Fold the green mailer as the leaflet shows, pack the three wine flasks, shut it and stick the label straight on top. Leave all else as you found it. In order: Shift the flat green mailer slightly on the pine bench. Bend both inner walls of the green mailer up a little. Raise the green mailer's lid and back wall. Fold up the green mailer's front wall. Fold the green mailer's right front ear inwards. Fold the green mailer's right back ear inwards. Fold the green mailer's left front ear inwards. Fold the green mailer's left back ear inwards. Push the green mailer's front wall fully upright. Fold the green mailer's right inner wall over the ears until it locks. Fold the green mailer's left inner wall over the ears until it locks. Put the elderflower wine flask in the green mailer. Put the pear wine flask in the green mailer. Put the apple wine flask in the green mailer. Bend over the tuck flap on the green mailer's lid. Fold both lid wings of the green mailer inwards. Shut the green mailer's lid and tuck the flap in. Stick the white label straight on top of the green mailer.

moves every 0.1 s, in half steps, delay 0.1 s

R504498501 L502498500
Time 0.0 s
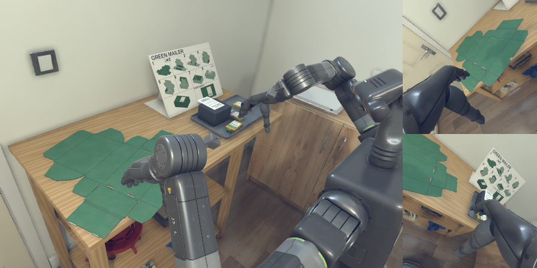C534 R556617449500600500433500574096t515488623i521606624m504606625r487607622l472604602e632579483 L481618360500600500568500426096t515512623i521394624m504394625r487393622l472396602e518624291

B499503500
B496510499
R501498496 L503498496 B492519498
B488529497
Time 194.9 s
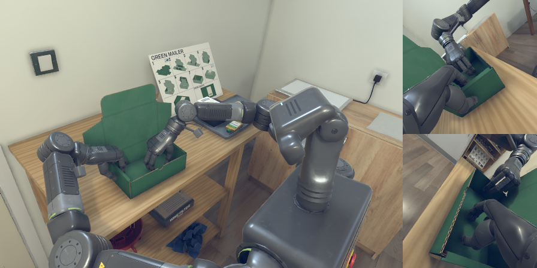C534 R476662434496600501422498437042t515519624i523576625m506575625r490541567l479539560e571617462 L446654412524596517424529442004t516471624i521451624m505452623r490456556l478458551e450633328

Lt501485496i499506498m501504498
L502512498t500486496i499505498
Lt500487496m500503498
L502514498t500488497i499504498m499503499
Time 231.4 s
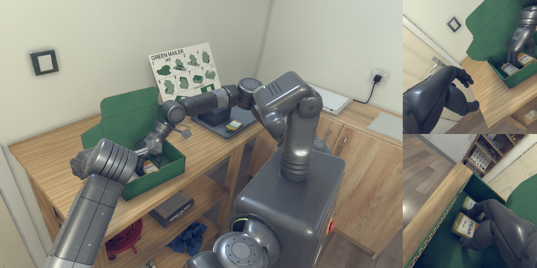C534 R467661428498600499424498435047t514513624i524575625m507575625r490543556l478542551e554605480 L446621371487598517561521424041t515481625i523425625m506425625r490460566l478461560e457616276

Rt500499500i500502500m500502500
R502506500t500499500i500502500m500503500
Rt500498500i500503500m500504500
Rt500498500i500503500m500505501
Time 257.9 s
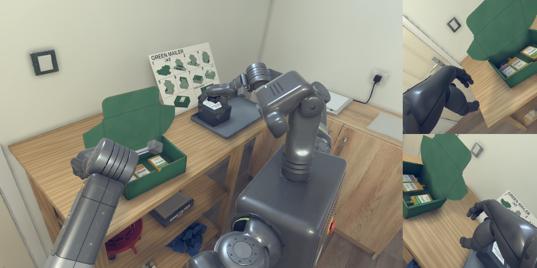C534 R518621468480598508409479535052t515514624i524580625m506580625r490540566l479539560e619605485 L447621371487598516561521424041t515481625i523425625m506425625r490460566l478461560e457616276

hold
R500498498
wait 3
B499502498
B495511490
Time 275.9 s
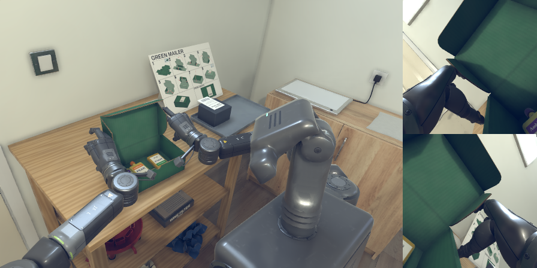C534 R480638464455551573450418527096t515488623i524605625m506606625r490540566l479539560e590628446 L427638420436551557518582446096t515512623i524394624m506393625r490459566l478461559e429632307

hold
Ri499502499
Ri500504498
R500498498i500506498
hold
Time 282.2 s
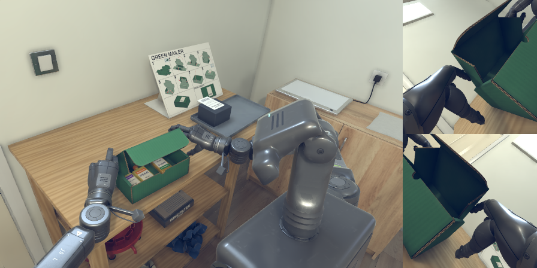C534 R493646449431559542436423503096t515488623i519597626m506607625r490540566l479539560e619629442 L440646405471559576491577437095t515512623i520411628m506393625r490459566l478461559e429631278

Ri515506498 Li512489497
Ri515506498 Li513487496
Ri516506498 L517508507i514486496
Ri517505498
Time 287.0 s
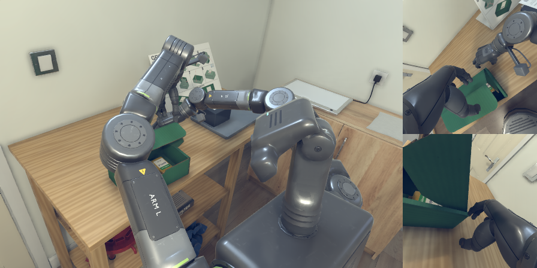C534 R475656464480598493406479473057t515511624i524583625m506583625r490540566l479539560e573595441 L483608433517596477563471428057t515489624i523417626m507417625r490459566l479461560e470578353

R501496496 L499498496
hold
hold
hold
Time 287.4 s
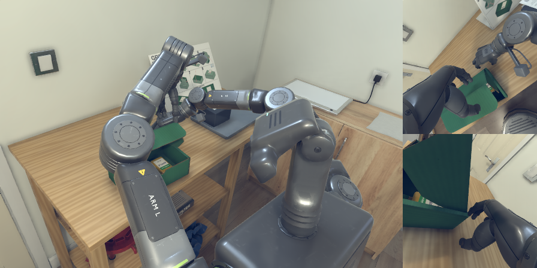C534 R475656464480598494406479473057t515511624i524583625m506583625r490540566l479539560e573595441 L483609433517596478563472428057t515489624i523417626m507417625r490459566l479461560e470579353

R501498496 L499496494
R501496494
hold
hold
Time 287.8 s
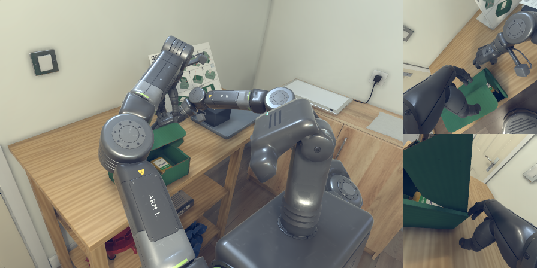C534 R475655464480598494406479473057t515511624i524583625m506583625r490540566l479539560e573595441 L482608433517596478563472428057t515489624i523417626m507417625r490459566l479461560e470579353

hold
R507500493500502502500 L499520492506498503500
R514500486499504504500 L499542484509498506500
R517500484501504504500e533502507 L497548481509498506500
R515500484501504504500e529508509 L498542486509498506500e471508481
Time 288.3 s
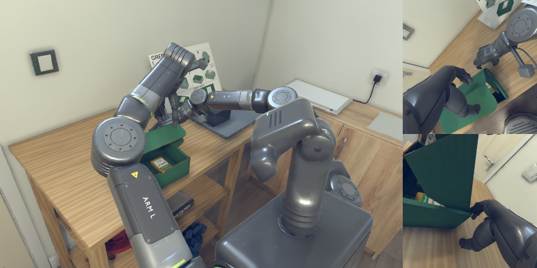C534 R477656463478597493406477474057t515511624i524583625m506583625r490540566l479539560e576594441 L482613432515597481564476427057t515489624i523417626m507417625r490459566l479461560e465580350

L501536492513498510500
L503530492518498515500
R501498496 L503532492521500520500
L501532494523500520500
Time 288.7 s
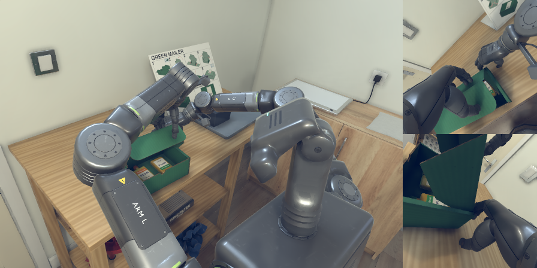C534 R479656461476597494406475476057t515511624i524583625m506583625r490540566l479539560e580595442 L482622431508599491567488427058t515490624i523417626m507417625r490459566l479461560e459581346

L500532498521500518500
L498534498518500515500t500498500
L501536496516500517500
L503538492518500517500
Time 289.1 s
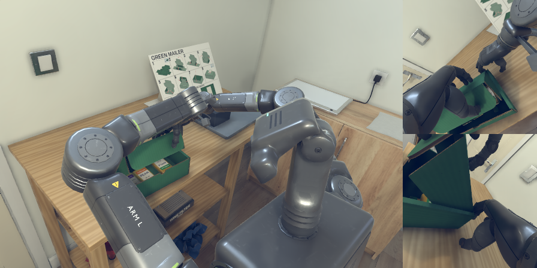C534 R479656461476597494406475476057t515511624i524583625m506583625r490540566l479539560e580595442 L482629431494600507567509426059t515491624i523417626m507417625r490459566l479461560e456582343

L506538489519500517500t501497501e500500500
L508534485519500517500t501496501e504498503
L513530482514500512500e501508506
L515526480t500495500i500502500m500503500r500500499l500500499e499510506
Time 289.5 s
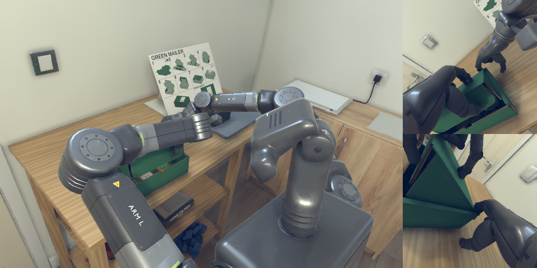C534 R479656461476597494406476476057t515511624i524583625m506583625r490540566l479539560e580595442 L483637430481596521564528429059t515491625i524416626m507417625r490459567l479461560e456582343

L518514479496500497500t500493499i500505499m500506499r500500498l500500498
L520502475487500490500m499508499r500500497
L518502477480500485500m499506500l500500498
L513510482479500482500t500504500i500499500m500500501r500500502l500500501
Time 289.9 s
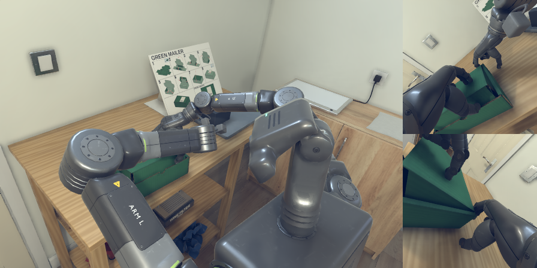C534 R479656461476597494406476476057t515511624i524583625m506583625r490540566l479539560e580595442 L487640426482596520564527428053t515485624i524418625m507417625r490459565l479461558e456583344

L508516487481500481500t500505501r500500502
L506518491482500483500t500504500
L505516495484500485500m500502500
L505514495488500488500
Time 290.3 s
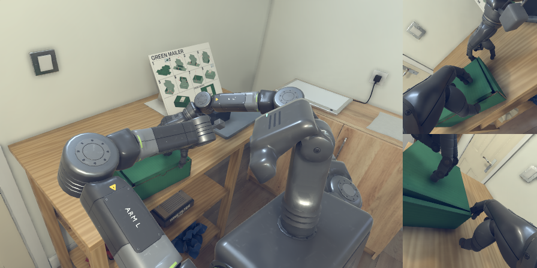C534 R479656461476597494406476476057t515511624i524583625m506583625r490540566l479539560e580595442 L489643422494600506567508426058t515489625i524418625m507415626r490460566l478461559e454585344

L503508494493500493500m500503500
Lm500504500
L501506496
hold
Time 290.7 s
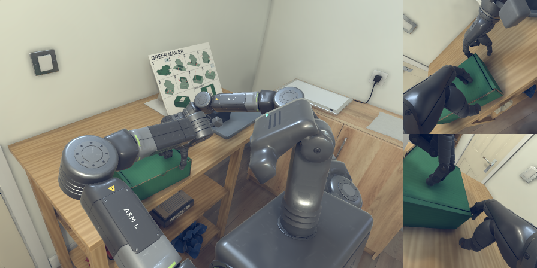C534 R479656461476597494406475476057t515511624i524583625m506583625r490540566l479539560e580595442 L490644422499600501567501426058t515489624i524418625m507415625r490460566l478461559e453587344

Lm500505500
hold
R499496496 Lm499506500
hold
Lm499506501
Li500500501m500504501
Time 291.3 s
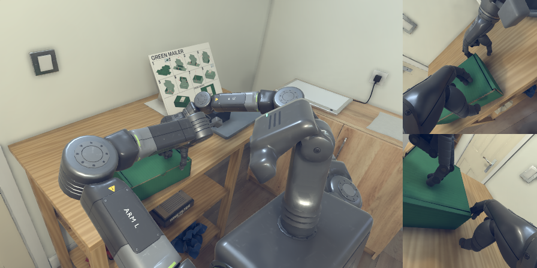C534 R479656461476597494406476476057t515511624i524583625m506583625r490540566l479539560e580595442 L490644422499600501567501426056t515489624i524417625m506418625r490460566l478461559e453587344

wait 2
R502486511t500506500i500495500m500495500 L501478496t500495500i500505500m500506500e507484497
R506472525500502500500t500510500i500489500m500490500 L499452494
R515458533499508506500t500510499i500496499m500496499r500500499l500500499 L490436486502508500500t500495501m500505500
R523452532498516512500t500501500i500499500m500499500l499500500 L480442472504518501500t500496500i500505500m500505500
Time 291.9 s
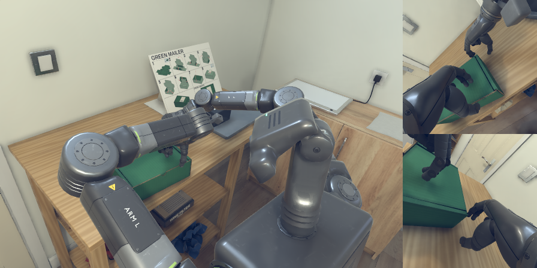C534 R479653464476597494406475476047t515516624i524578626m506578625r490540566l479539560e580594442 L490640422500600500567500426048t515486624i524421626m506423625r490459566l478461559e454584343

R528446527499524518500t500502500i500497500m500497500 L470458459508526501500t500496500i500505500m500505500
R531446519499530520500t501512498i499491499m500492499r500501499l500500499 L465474452510532502500t500496500i500506500m500505500
R536446518498532522500t500501500i500499500m500499500r500500501l501500500 L462484449510534502500t500496500i500506500m500505500
R536450516500532522500t500505500i500497500m500498500r500500501 L461486451510534502500t500496500i500506500m500505500
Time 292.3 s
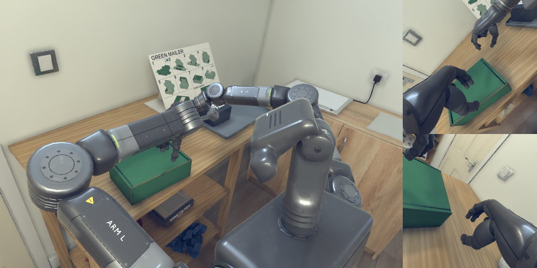C534 R485643470464593498407464492035t515523624i523572625m506572625r490540565l478539559e592591442 L484631415499600505552505415038t515481624i524427626m506429625r490459566l478461559e445583330

R540456517503532521500t499495501i501502501m500502501 L461486451510534500500t499495500i500506500m500505500e453528413
R542460515503530521500 L462486449510534502500t499495500i500506500m500505500e460526408
R547464512507530521500 L462488449510534502500t500495500i500506500m500505500
R551468510509530522500 L461486451510534502500t500495500i500506500m500505500
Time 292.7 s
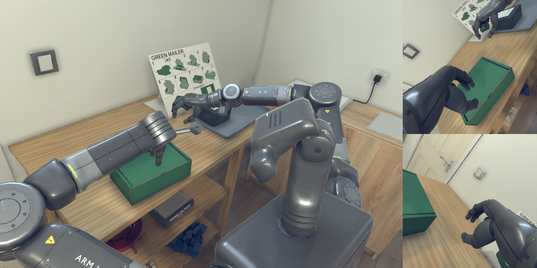C534 R493633475450586510415449513035t515523624i524572626m506572625r490540566l479539559e607587439 L476628405500599513529513405025t515476625i524435626m506436625r490459566l478461559e434589311

R551468508509530520500 L461486451508534501500t500495500i500506500m501505500
R549472508509530520500 L461486451508534501500t500495500i500506500m501505500
R549472510511532520500e551506484 L461486451510534500500t500495500i500506500m500505500
R551474510511532520500e550524490 L461488451510534502500t500495500i500507500m500506500
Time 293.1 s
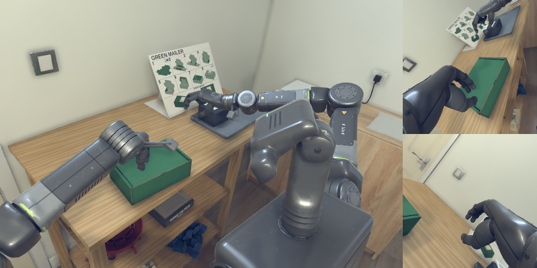C534 R503626478441576528429435527036t515522624i524572626m506573625r490540566l479539560e620585434 L467625395503598520503520402013t515470625i524442626m507442626r490459566l478461559e429597293

R551474510509530520500e552536492 L461488451510534502500t500495500i500506500m500506500
R551474510509530520500e545546495 L461486451510536502500t500495500i500504499
R557474513504532515500e544546493 L461486451510536502500t500494500
R564476516499532508500e545538487 L465488456510532502500t500494500
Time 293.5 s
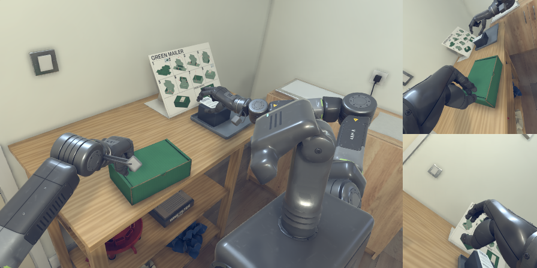C534 R514620481439564548448423537036t515522624i524572626m506573625r490540566l479539560e631592432 L459623384509596526478527406000t515464625i524449626m507449626r490459566l478461559e429605277

R566480517486524496500e542522480 L480492472506520501500
R562486518476516486500e536506477 Lt500495498i500499500m500502499r500500499
R560490518471512481500e528502480 L500498498t501496498l500500499
R558494517469510479500e518504487
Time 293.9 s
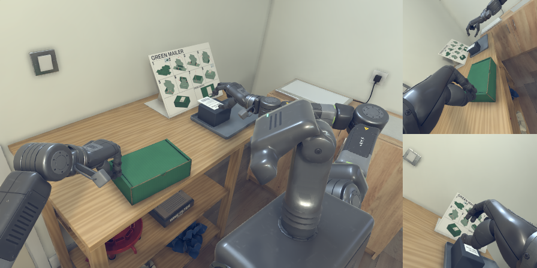C534 R529616485450569552455428553036t515521624i524572626m506573625r490540566l479539560e641598428 L454621378512595529464531412000t515461625i523452625m507449626r490459566l478461559e430609272

R556494517469508479500e511504492 Lt501495498i500499500r500500498l501500498
R556494515469508479500e507502495 Lr500500497l501500498
R556496515467510476500e498500502 Lt501494499i500499500l500499498
R554494515469510477500e493498505 Lr500499498l500499498
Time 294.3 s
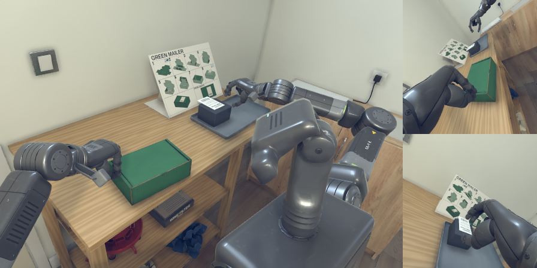C534 R542616489465586537450450571036t515521624i524572626m506573625r490540566l479539560e644599426 L454621378512595529464531412000t515461624i523452625m507450625r490460563l479461557e430609272

R554496517469508479500e489498508
R556494517469508479500e486498510 Lt501495498
R556494517469510479500e480492513 Lt501496498i501499500l500501500
R556496517469510479500e475488514 Lr500500501l500501501
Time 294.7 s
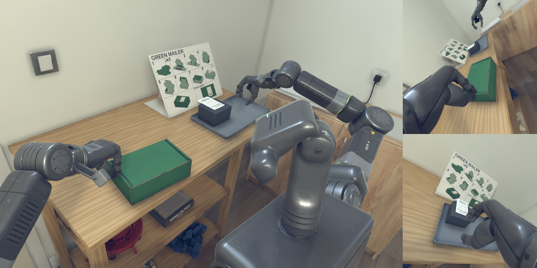C534 R555616492482597516450476583036t515521624i524572626m506573625r490540566l479539560e642599428 L454621378512595528464531412000t514461625i523452625m507450625r490459561l479460555e430609272

R558496519469510479500e471490518 Lt501494499
R556496519471510479500 Lt501494499i500499500r499500500l501500500
R556498517469510477500 Lr499500499l500499499
R556496517469510477500 Lt501496498i500498500
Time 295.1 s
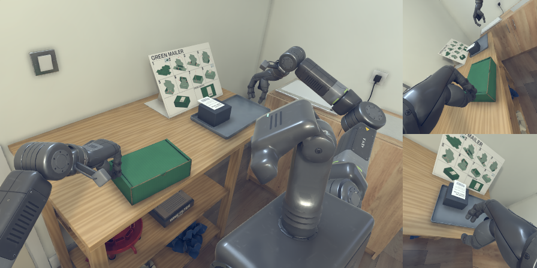C534 R568616496497600493455505589036t515521624i524572626m506573625r490540566l479539560e636596431 L454621379512595529464531412000t514461625i523453625m507450625r490459562l479461556e430609272

R558496519471510479500 Lr500500501l500500501
R554498517473508481500
R533498509484506487500 Lt501495499r501500500l501500500
R510498502495502495500 Lr500500499
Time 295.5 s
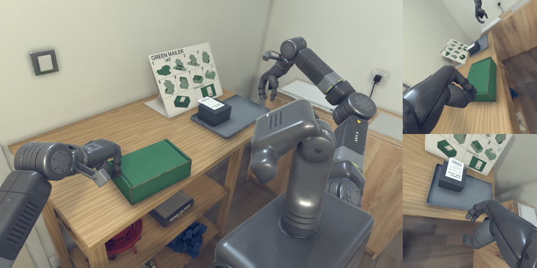C534 R580616499511595470463532588036t515521624i524572626m506573625r490540566l479539560e628591434 L454621379512595528464531412000t514461624i523453625m507450625r490459562l478460556e430609272

R501496496500500498500
R501496496 Lr500500499l500500499
Lr500500499
hold
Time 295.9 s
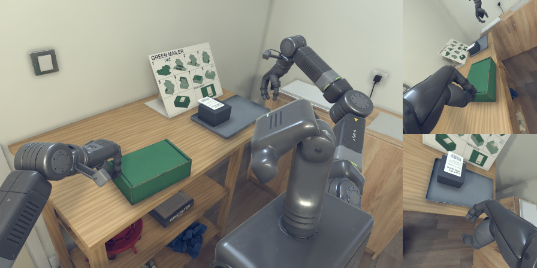C534 R582616499513594468465535587036t515521624i524572626m506573625r490540566l479539560e626590434 L454621378512595528464531412000t514461625i523453625m507450625r490459561l479460555e430609272

hold
hold
Li501498500
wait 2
Lt500496498l500500501
Lr500500501
hold
Ll501500500
Lt501495499r500500499 B502495506
B505485519
Ll500500499 B510474535
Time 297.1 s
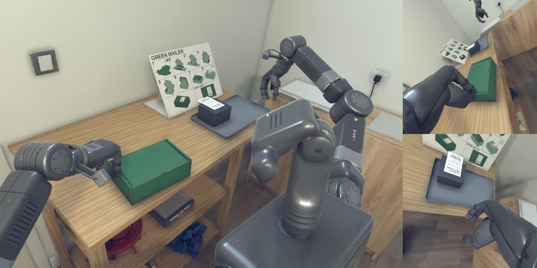C534 R581615499513594468465534587036t515521624i524572626m506573625r490540566l479539560e626590435 L454621378512595529464531412000t514461624i523453625m507450625r490459562l479460556e430609272

B515464549
B519456559
B521451566
B522449569
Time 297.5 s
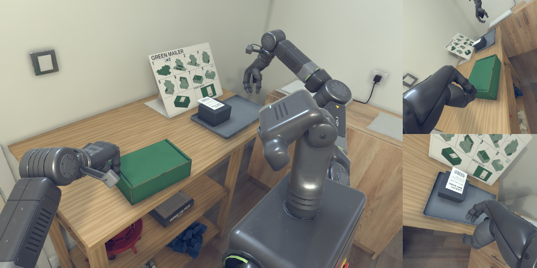C534 R563615515517594470453534581036t515521624i524572626m506573625r490540566l479539560e616590458 L454621377508595530477531408000t514461624i523453625m507450625r490459561l478460555e445609269

B521450567
B519454563
B517461554
B513469542
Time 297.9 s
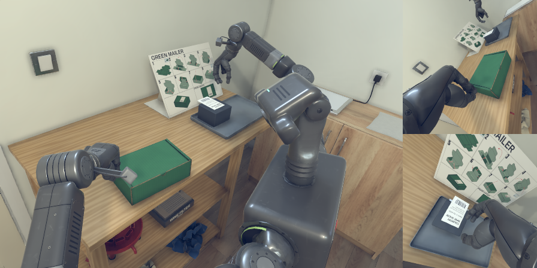C534 R532616534523594474437535570036t515521624i524572626m506573625r490540566l479539560e595590488 L454621377501595531496531405000t514461624i523453625m507450625r490459561l478460555e467609268

B508479528
B503491513
hold
hold
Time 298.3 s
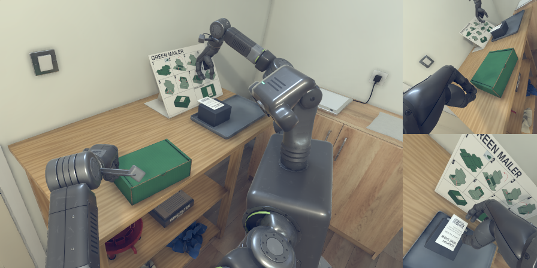C534 R516616540525594476431535564036t515521624i524572626m506573625r490540566l479539560e585590500 L453621376499595531505531405000t514461624i523453625m507450625r490459561l478460555e477609268

hold
hold
hold
L502498500
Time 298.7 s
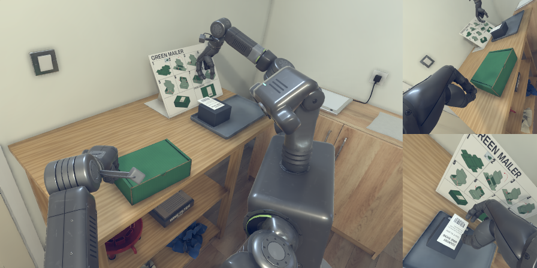C534 R517616539525594477431534564036t515521624i524572626m506573625r490540566l479539560e585590499 L453621375499595531505531405000t514461624i523453625m507450625r490459561l478460555e477609268

hold
hold
hold
R496530510
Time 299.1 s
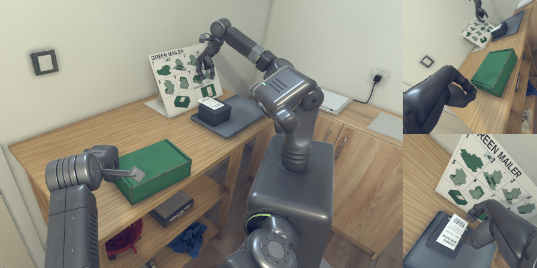C534 R517616539525594477431534564036t515521624i524572626m506573625r490540566l479539560e585590499 L453621375499595531505531405000t514461624i523453625m507450625r490459561l478460555e477609269

R493560521500502500500
R492574525
R492566523
R496540514
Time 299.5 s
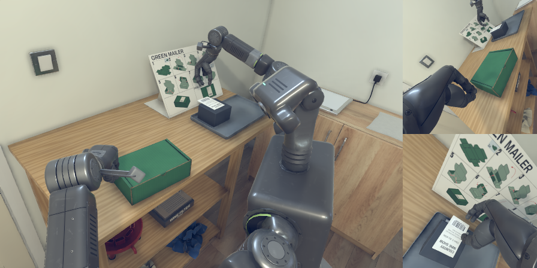C534 R515626543525594476432535564036t515521624i524572626m506573625r490540566l479539560e584594501 L453621375499595531505531405000t514461624i523453625m507450625r490459561l478460555e477609269

hold
hold
hold
R500516498502502500500
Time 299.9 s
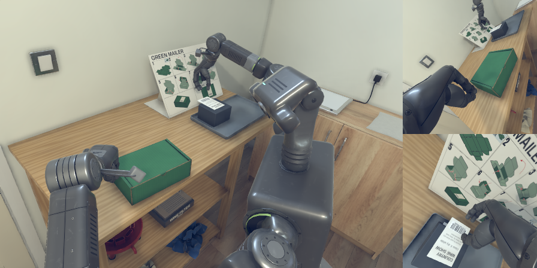C534 R515632545525594476432535564036t515521624i524572626m506573625r490540566l479539560e584597502 L453621375499595531505531405000t514461624i523453625m507450625r490459561l478460555e477609268

R500534498
R503540496500502500500
R503538496e512510502
R505536497e514508500
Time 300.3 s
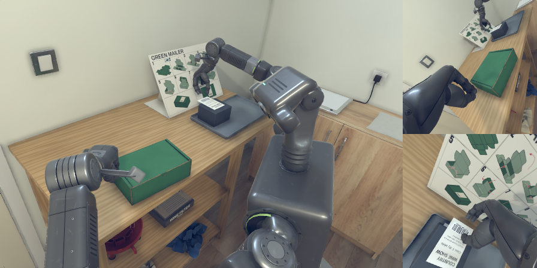C534 R515638545525594477432534565036t515521624i524572626m506573625r490540566l479539560e586599502 L453621375499595531505531405000t514461624i523453625m507450625r490459561l478460555e477609269

R505532495
R510520489
R515508484
R517498482502502502500
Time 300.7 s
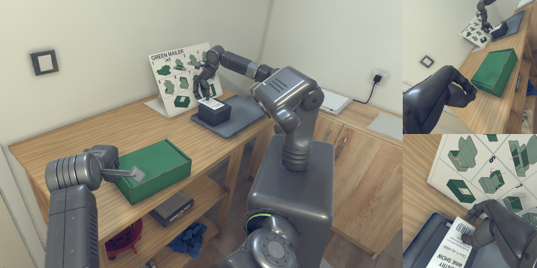C534 R516645544525594476433534565036t515521624i524572626m506573625r490540566l479539560e589601503 L453621375499595531505531405000t514461624i523453625m507450625r490459561l478460555e477609268

R517496484
R510496489500500500500
hold
R500498498 Li500499500
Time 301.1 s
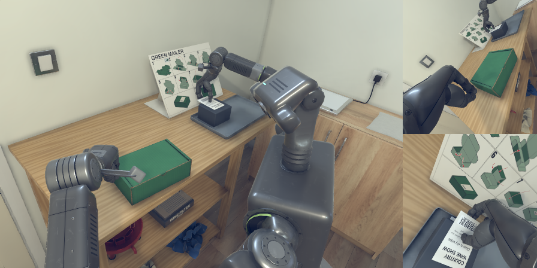C534 R519645541524594477433533566036t515521624i524572626m506573625r490540566l479539560e593603503 L453621375499595531505531405000t514461624i523453625m507450625r490459561l478460555e477609268

hold
hold
hold
hold
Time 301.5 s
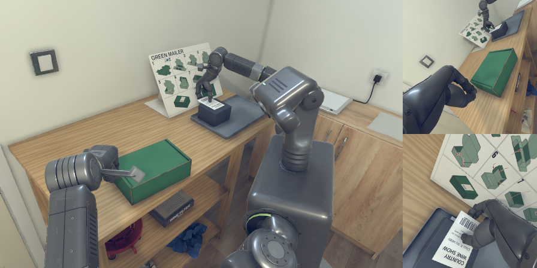C534 R518646541524594477433534566037t515521624i524572626m506573625r490540566l479539560e593603503 L453621375499595531505531405000t514461624i523453625m507450625r490459561l478460555e477609269

R502496498 Li501498500
hold
hold
hold
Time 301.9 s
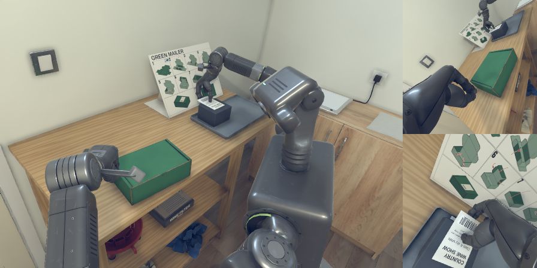C534 R519645541524594477433534566037t515521624i524572626m506573625r490540566l479539560e593603503 L453621375499595531505531405000t514461624i523453625m507450625r490459561l478460555e477609269

R500496500t500505500i500494500m500495500
R498496500498500500500
R498496500t500505500i500493500m500495500
R498494500t500504500i500493500m500495500
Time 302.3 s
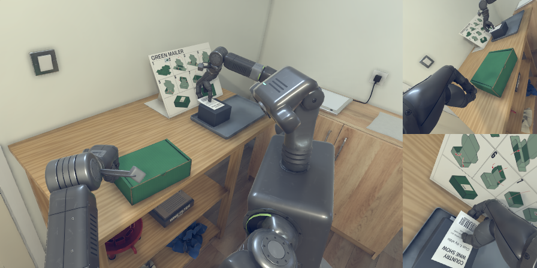C534 R518645541524594476433534566029t515525624i524568626m506569625r490540566l479539560e593603503 L453621375499595531505531405000t514461624i523453625m507450625r490459561l478460555e477609269

R500494500t500504500i500494500m500495500
R500494500t500504500i500493500m500495500
R500494502t500504500i500493500m500495500
R498494502t500504500i499493500m500495500
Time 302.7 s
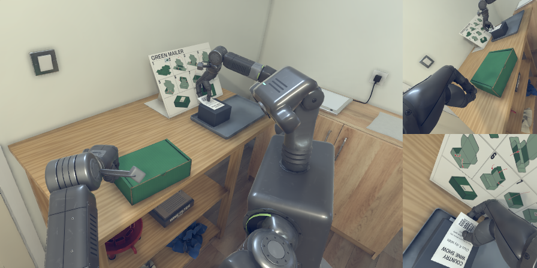C534 R518645542524594476433534566018t515529624i524560626m506563625r490540566l479539560e592602503 L453621375499595531505531405000t514461624i523453625m507450625r490459561l478460555e477609269

R498494500t500504500i499493499m500495500
R498494500t500500499i500494499m500495500
R498494500m500495500
R498494502m500495500
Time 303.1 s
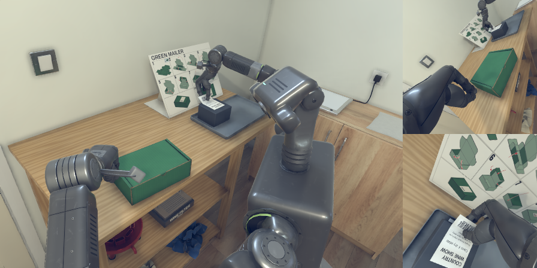C534 R517644542524594476433534566009t515531625i524552625m506557626r490540566l479539560e591602503 L453621375499595531505531405000t514461624i523453625m507450625r490459561l478460555e477609269

Rt500501500i499500500m500499500
R500494500t501515496i498494497m500495496r500500498l500501499
Rt503529489i496487494m499489493r500500497l500500497
Rt505537482i495483491m499485490r500500497
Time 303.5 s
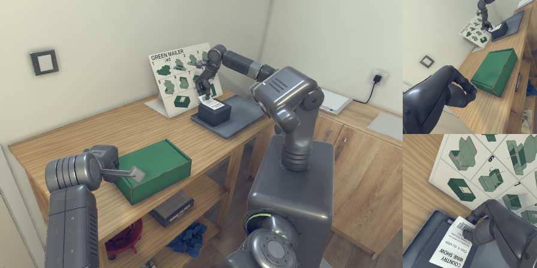C534 R517643543524594476433534565004t515532624i523549625m506552625r490540566l479539559e590602503 L453621375499595531505531405000t514461624i523453625m507450625r490459561l478460555e477609269

Ri496486493m499490494r500500497l501500497
Rt505535482i496486493m500490494r500500497
Rt505534483r500500497l501501498
R498500502502500500500i496485493r500500497l500500498
